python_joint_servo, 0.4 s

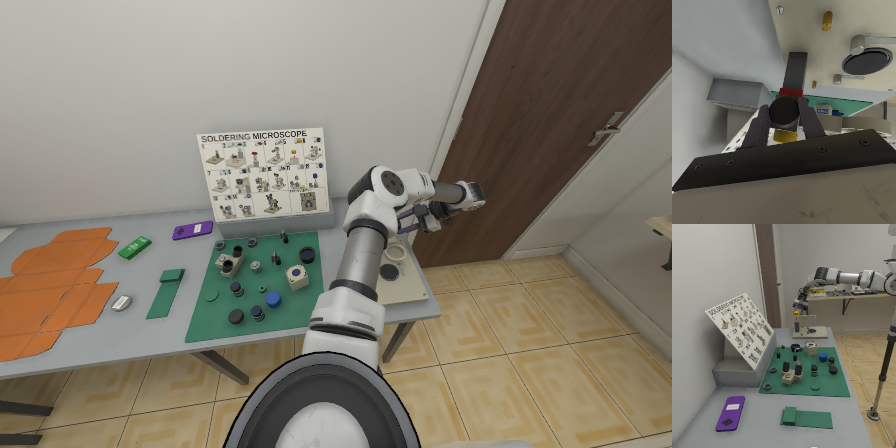R joints 17 100 121 66 92 108 6, 747 -291 132, 24 71 -67, -94 0 -34, 38. Torso joints 635. Base. Camera 250 -11 678, 69 -9 -72, -13 -99 0
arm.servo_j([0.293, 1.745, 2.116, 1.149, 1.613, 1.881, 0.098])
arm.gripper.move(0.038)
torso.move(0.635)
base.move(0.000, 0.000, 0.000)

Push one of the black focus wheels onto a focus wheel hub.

arm.servo_j([0.272, 1.751, 2.119, 1.182, 1.618, 1.871, 0.094])
arm.gripper.move(0.028)
base.move(0.000, 0.000, -0.001)
